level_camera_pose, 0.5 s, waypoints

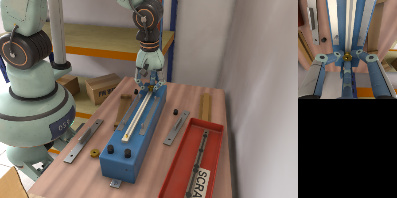R 11 351 628, 4 99 14, -74 -6 67, 22, tips 0 -18 147, 16 9 147, -18 11 146. Base. Camera 453, 0 54 84, 100 -1 0
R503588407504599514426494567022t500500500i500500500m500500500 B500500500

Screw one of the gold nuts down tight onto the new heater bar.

R503588407504599514520486597005t500515493i480491488m519487489
